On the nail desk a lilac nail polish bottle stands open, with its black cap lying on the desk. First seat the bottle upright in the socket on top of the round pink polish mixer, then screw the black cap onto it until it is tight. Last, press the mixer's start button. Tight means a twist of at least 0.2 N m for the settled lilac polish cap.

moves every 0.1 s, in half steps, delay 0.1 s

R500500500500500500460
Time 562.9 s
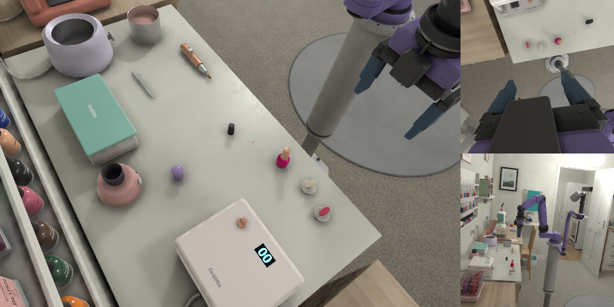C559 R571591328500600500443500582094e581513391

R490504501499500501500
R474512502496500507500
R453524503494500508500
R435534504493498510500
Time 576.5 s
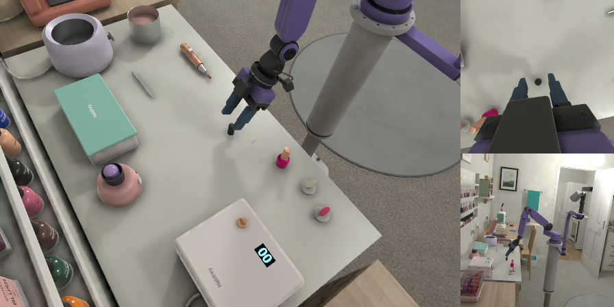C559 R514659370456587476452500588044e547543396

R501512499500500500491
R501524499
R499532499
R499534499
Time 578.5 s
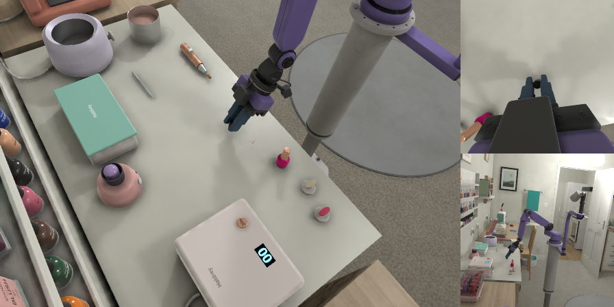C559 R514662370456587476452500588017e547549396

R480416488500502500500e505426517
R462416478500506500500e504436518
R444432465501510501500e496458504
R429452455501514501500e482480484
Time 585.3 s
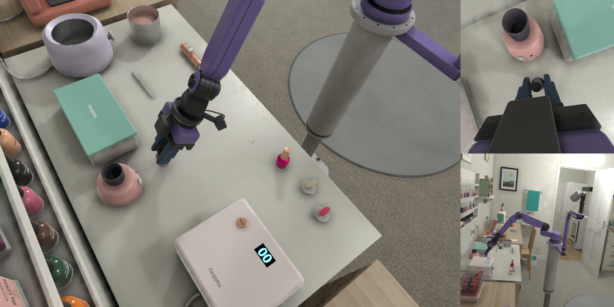C559 R472660343454587481459499591028e529559386

R499518501
hold
R500500500
hold
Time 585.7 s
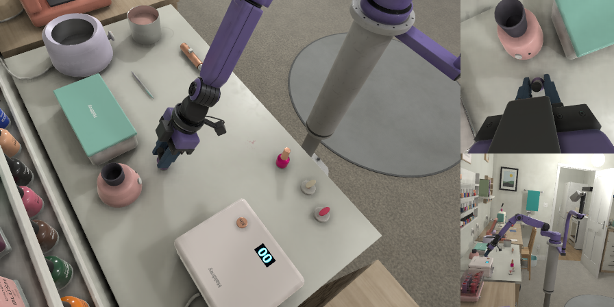C559 R472663343454587481460499592028e529563385

hold
R500500500500500500514
hold
hold
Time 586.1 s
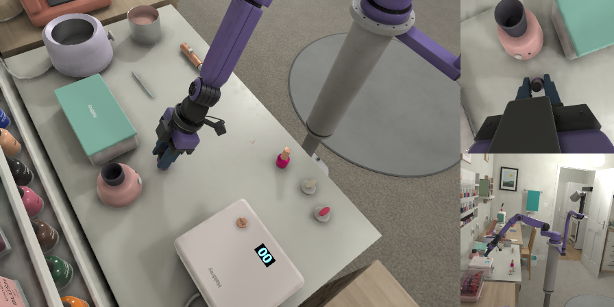C559 R472663343454587481460499592028e529563386

hold
hold
hold
R500500500502500496500
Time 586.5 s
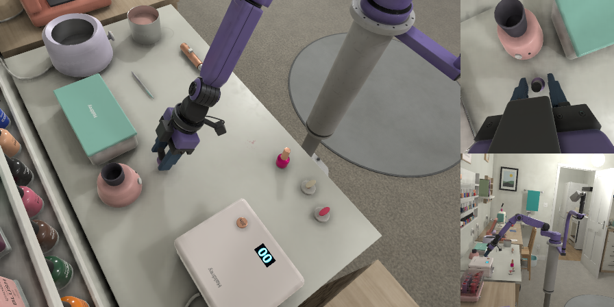C559 R472663343454587481460499592042e529563386

R501498501506496489500
R501496501509494483500
R501494501510494482500
R501490501513492479500
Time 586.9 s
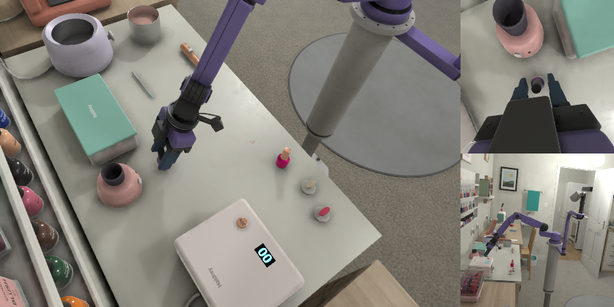C559 R472663343463591484458498591042e527560382

R501486501513490473500
R506486500515488469500
R504488502515488469500
R506490500515488469500
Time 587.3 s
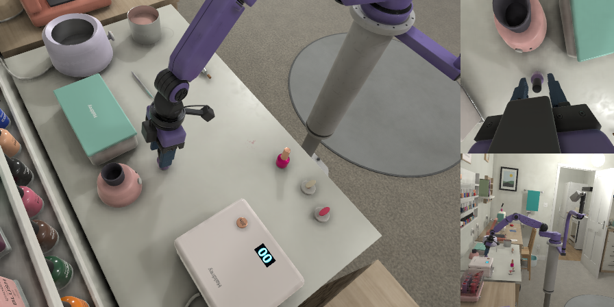C559 R473660343483598492450498587042e524562381

R506492503515482472500
R504496504510450485500
R501498501504416496500
R500500500500402500500
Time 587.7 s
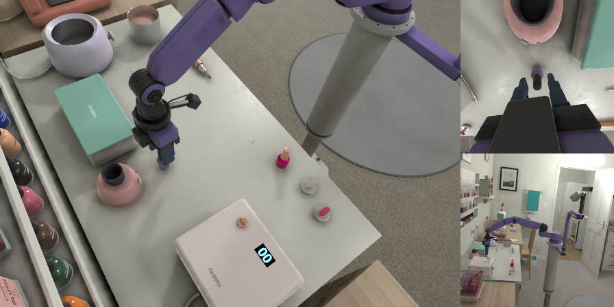C559 R474658344500600500427500568042e522571380

R500502500500400500500
R500500500500398500500
R500500500500398500500
R499500501500400500500
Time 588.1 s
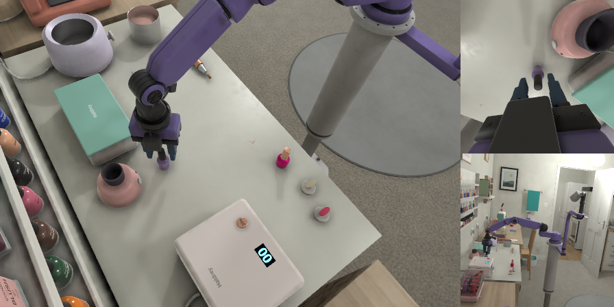C559 R474658343500600500400500497042e522572381

R500500500500398500500
R500500500500398500500
R499500501500400500500e500510508
R501500499500400500500e501510507
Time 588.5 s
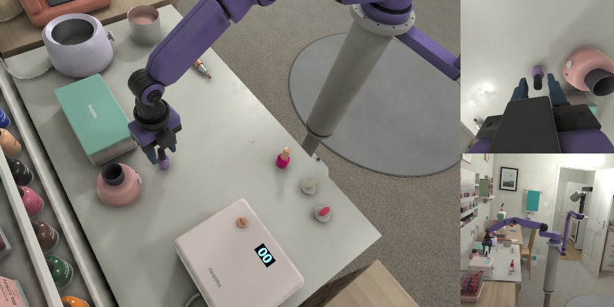C559 R474658344500600500431500427042e522573381

R500500500500398500500e500508506
R500500500500398500500
R500500500499406499500
R500500500499442499500e500510506
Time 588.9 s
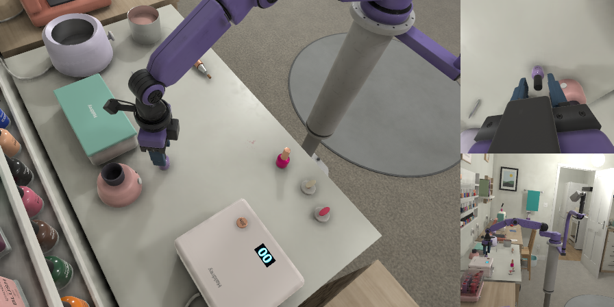C559 R474658344500600500502500400042e522575383

Re500508506
hold
R500500500500500500460
R500500500500500500460
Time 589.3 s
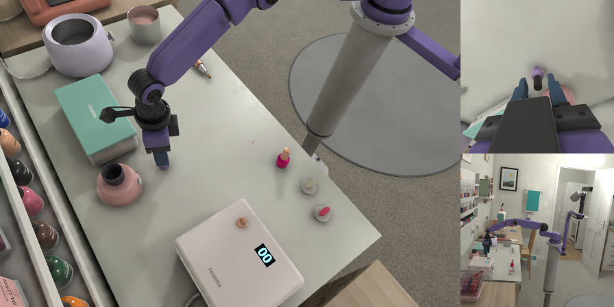C559 R474658344500600500518500402042e522576384

R500500500500500500460
R500500500500500500462
hold
hold
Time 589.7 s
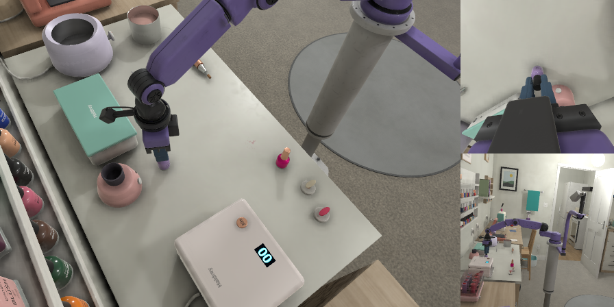C559 R474658344500600500519500402018e522576384

hold
hold
hold
hold
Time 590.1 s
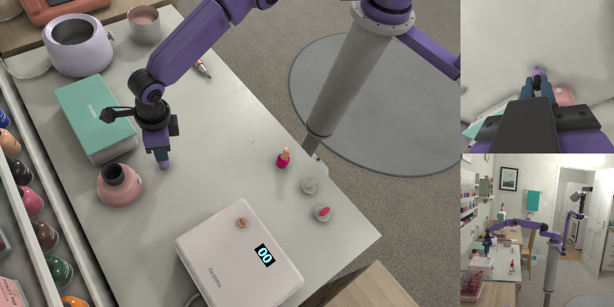C559 R474658344500600500519500402018e522576384

R501508501
R504516504501508499500
R504518504501548499500
R504518504503588500500
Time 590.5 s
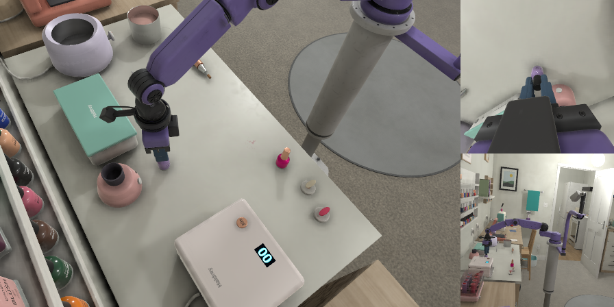C559 R474658344500600500511500401018e522576383

R504516504503606500500
R504516504501610499500
R504516504501610499500
R504516504504610499500e499510496
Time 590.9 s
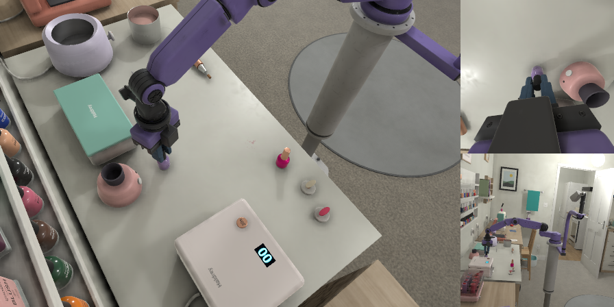C559 R474658343500600499437499423018e522574382

R504516504504610499500e499510499
R504516507501610499500
R504516507501610499500
R506516506503610497500
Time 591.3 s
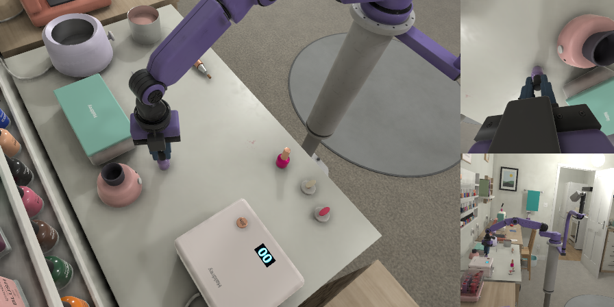C559 R474659343500600499400500495018e522573382

R506514506503610497500
R506514506503610497500
R506514506503610497500
R506514506503610497500
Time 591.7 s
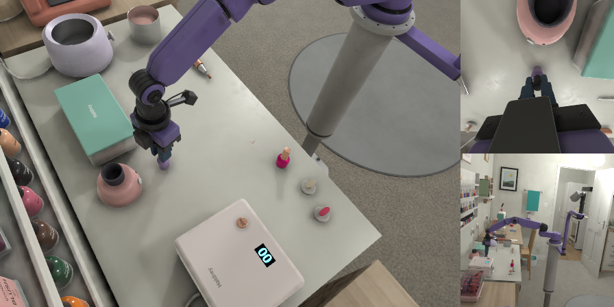C559 R474659343500600499430500571018e522572381

R506514506503610497500
R507514504503610497500
R507514504503610497500
R507514504503602497500
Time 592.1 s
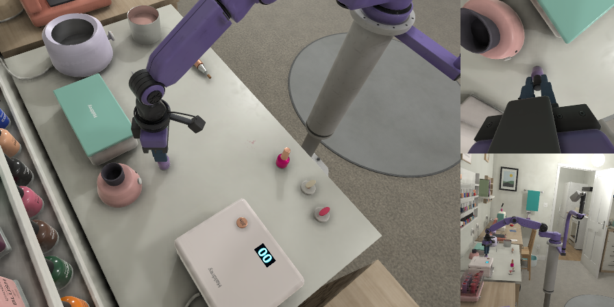C559 R474659344499600499506501600018e522570379

R507516504503564497500
R507520504
R507524504
R508528506
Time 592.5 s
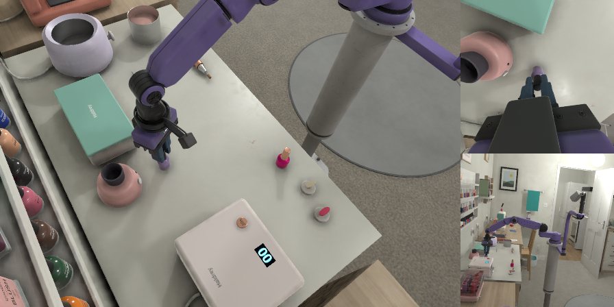C559 R474659344500600500543500590018e522570378

R510532507
R510532507504508496500
R510532507504548496500
R510532507503588497500
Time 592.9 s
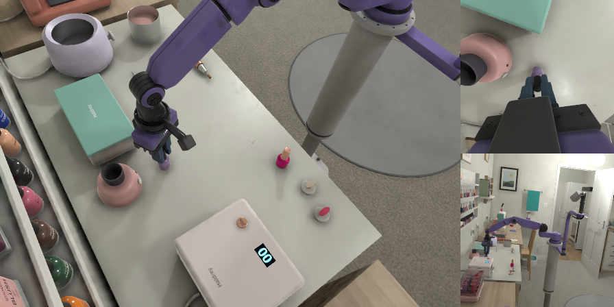C559 R474660344500600500550500587018e522571378

R511532509503606497500
R511534509503610497500
R513536507503610497500e497520500
R513536507504602496500
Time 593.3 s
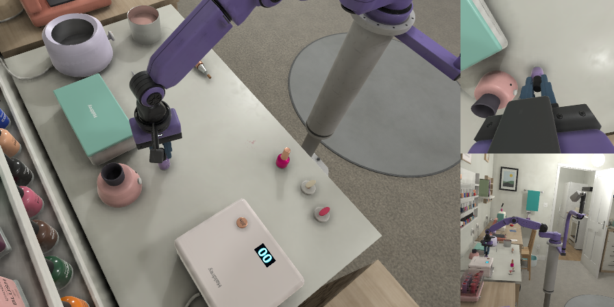C559 R474660344500600500597500526018e523570377

R513536507504564496500
hold
hold
hold
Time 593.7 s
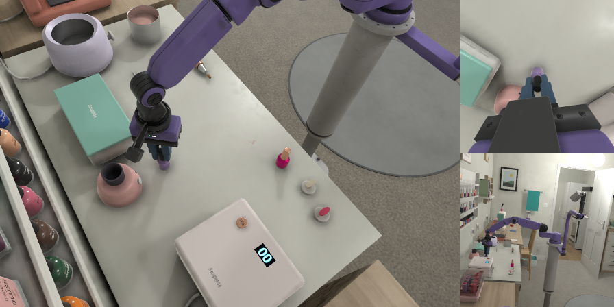C559 R474660344500600500599500488018e523571377

R511538509503510497500
R511538509503522497500
R511538509504544496500
R511540509504558496500
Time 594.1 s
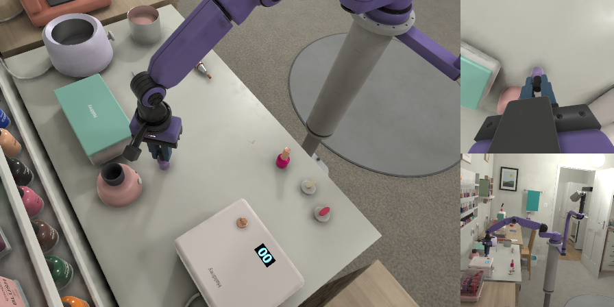C559 R474660344500600500597500477018e523570377

R513540507503542497500
hold
hold
hold
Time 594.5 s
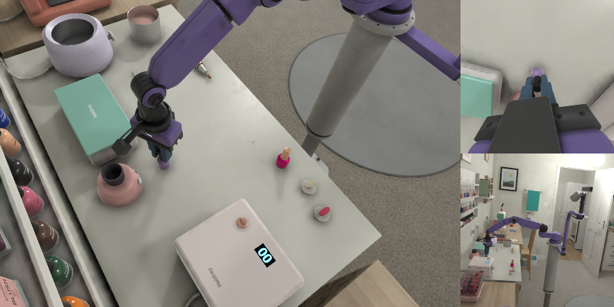C559 R474660344499600500589501455018e523570377

R507520504502502496500
R501504501500502497520
R500500500
R500500500500500500500
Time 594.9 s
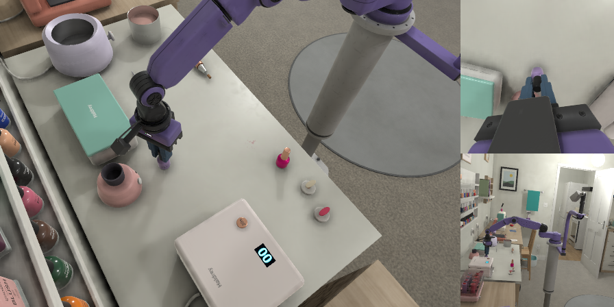C559 R474660344500600500589500454018e523570377

hold
hold
hold
R500498500500492500500
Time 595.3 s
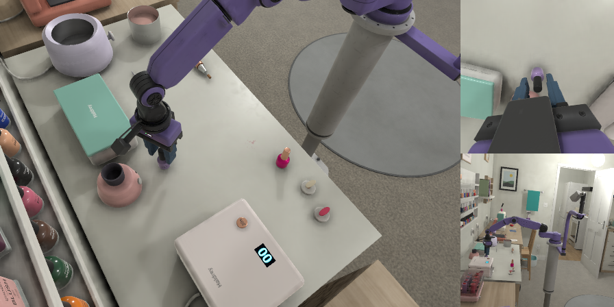C559 R474660344500600500589500454038e523570377

R500500500500454500500
R500500500500414500500
R500500500500398500500
R501500499500394500500
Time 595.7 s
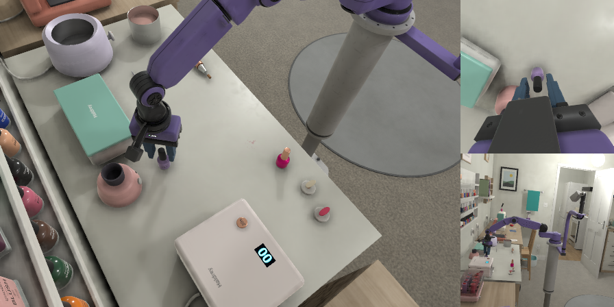C559 R474660344500600500600500497038e523570377

R500500500500394500500
R500500500500394500500
R500500500500394500500
R500500500500394500500
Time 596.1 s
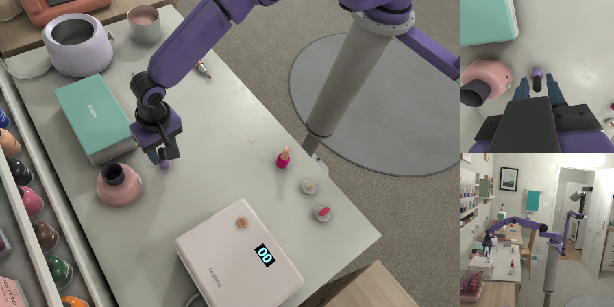C559 R474660344500600500570500571038e522570378

R500500500500394500500
R500500500501394499500
R500500500501396499500
R500500500499402501500
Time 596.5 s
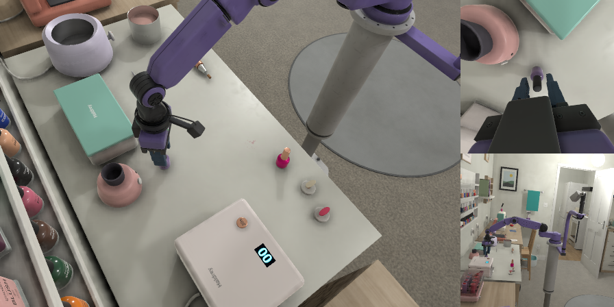C559 R474660344500600501496499600038e522571379

R497500500495440513500e504474516
R497500497491480525500
R497498500488496531500
R499496501487500532500
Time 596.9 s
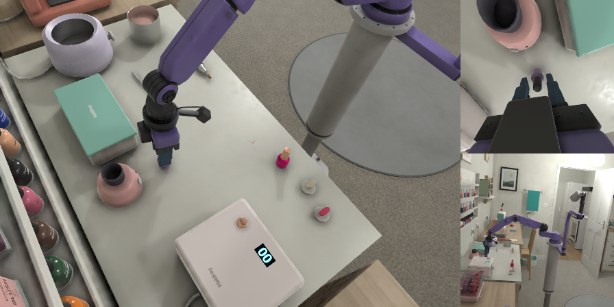C559 R473660344487599495460499592038e523566381

R499494501485502531500
R499494499487500529500
R496494498489500527500
R497496497490500521500e511498514
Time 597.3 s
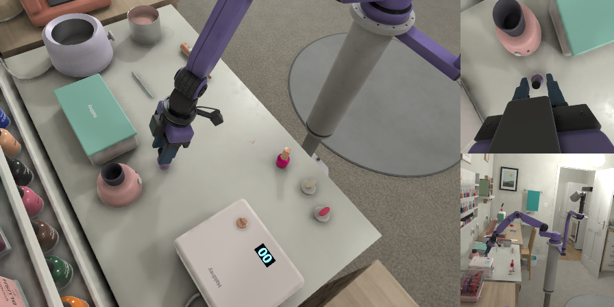C559 R473659344464592485460499592038e527557382

R499498499490500518500
R500500500494500511500
hold
hold
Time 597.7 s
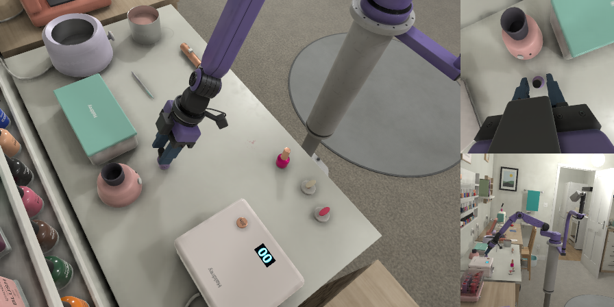C559 R473658343455587480460500592038e529558386

R500500500500500500462
hold
hold
hold
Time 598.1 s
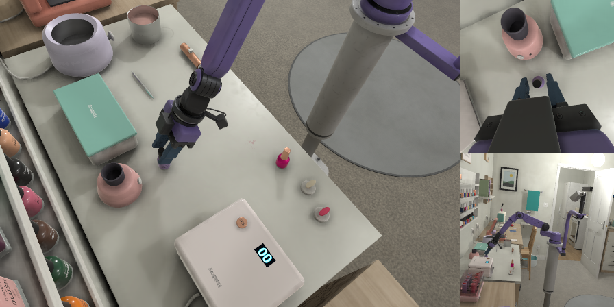C559 R473658343455587480460500592038e529558386

hold
hold
hold
hold
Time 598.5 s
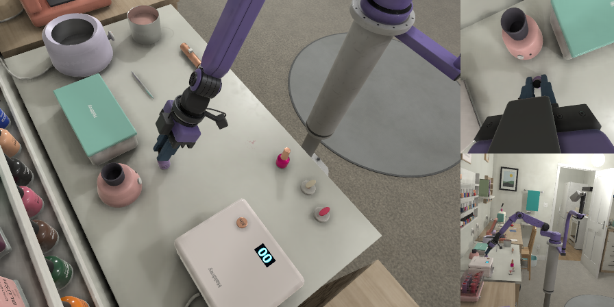C559 R473658343455587480460500592018e529558386

R500484500500498500500
R500466500500496500500
R501446499500496500500
R500430497500494500500
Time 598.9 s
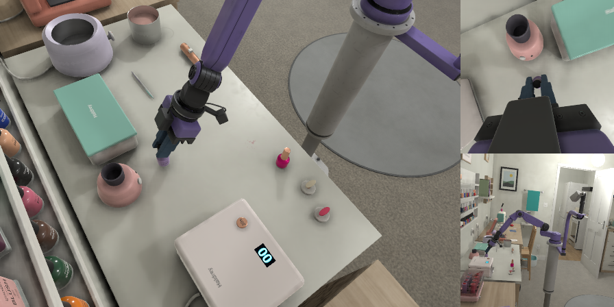C559 R473653344455587479458500591018e530554386

R490420493500494500500
R478420485500494500500
R455440471501492501500
R433466456500492500500
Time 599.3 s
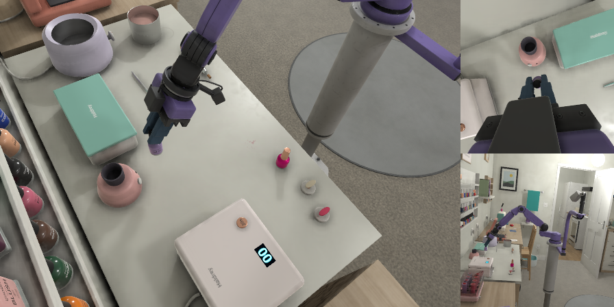C559 R469636341456587477454500589018e533542388

R430486453500492500500
R433496456500492500500
R444502462499494501500
R457502469499494501500
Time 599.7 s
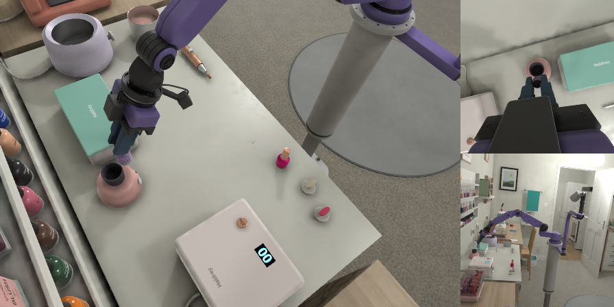C559 R454633331458587475449500586018e527553384

R469506479500492500500
R482512490500494500500
R493510496
R499502499500498503500
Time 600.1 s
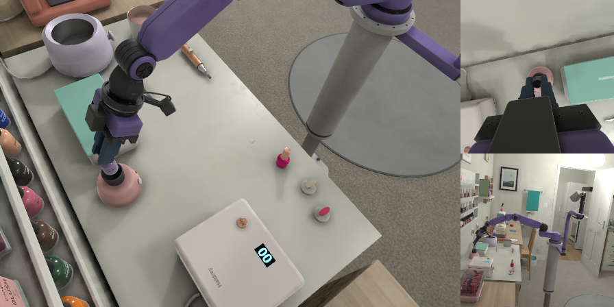C559 R449635327459587473445501584018e523564382

R500500500
R500500500500500500500
hold
hold
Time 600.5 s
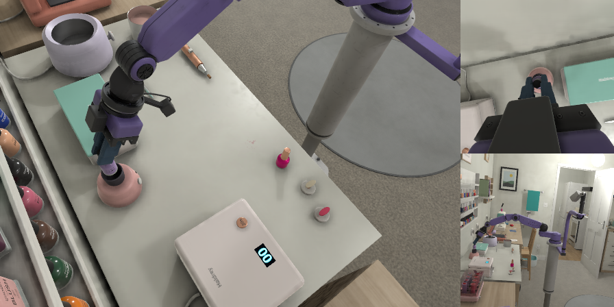C559 R449635327459587472445500583018e523564382

hold
R500512500
R500526500
R500532500
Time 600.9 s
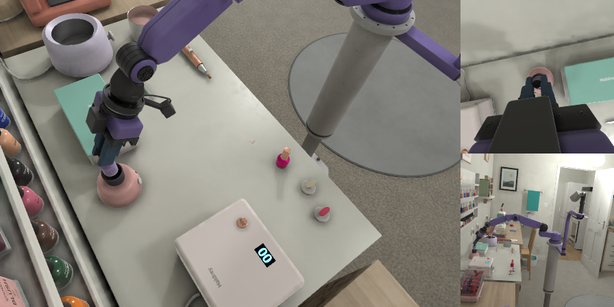C559 R449637327459587473445500583018e523565381

R499530499
R500526500
R500518500
R500510500
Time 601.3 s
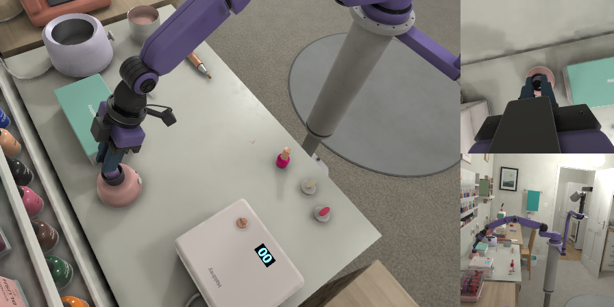C559 R449643327459587473445500583018e522569381

hold
hold
R500502500500500500518
hold
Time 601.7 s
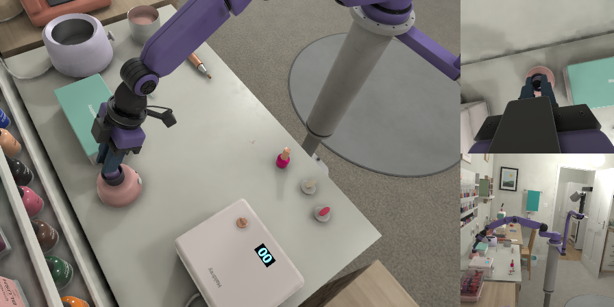C559 R449644327459587472445500583018e522569381

hold
hold
hold
hold
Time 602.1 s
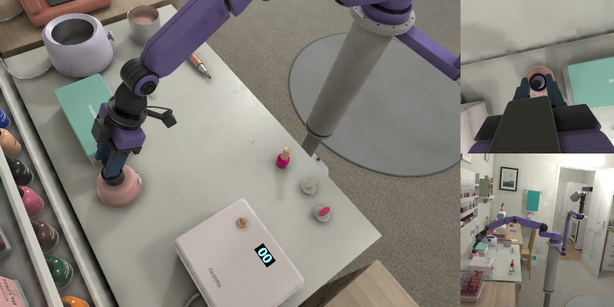C559 R449644327459587473445500583036e522570381

R500484500501504499500
R504466502500508497500
R520454503502512496500
R541454508503514494464
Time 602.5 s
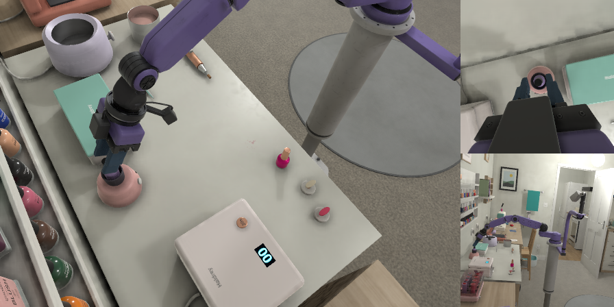C559 R450639327459587474448501586036e523567380

R570474510502516493500e534432506
R587504513503518492500
R578544512504518493500
R554576507503516494500
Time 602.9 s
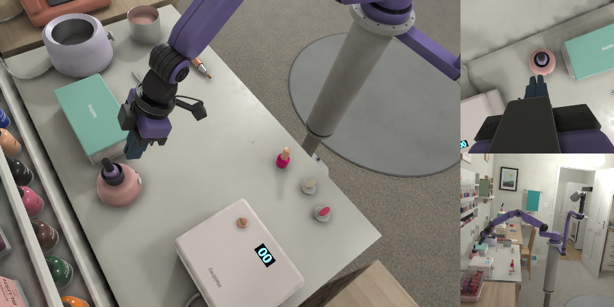C559 R465636329460590481460501591000e530553381

R524588505502516493500
R503586503503518492500
R494574503503518494500
R496562501503516494500
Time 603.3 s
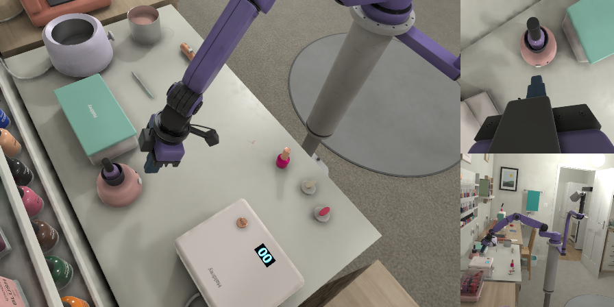C559 R470655330463592489472501596000e529561376

R496544501503516494500
R499528501503516494500
R500514500502510496500
hold
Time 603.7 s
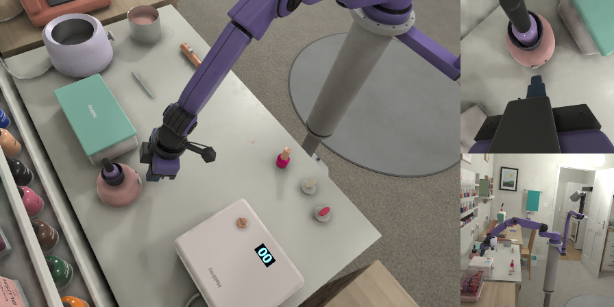C559 R469664331466594495484500599000e528571372

hold
hold
R493504498
R487506498
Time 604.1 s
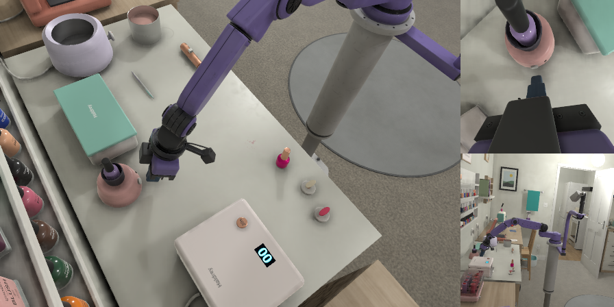C559 R469664331466594495484500599000e528572372

R487506498
R489506497
R487506498
R487508498
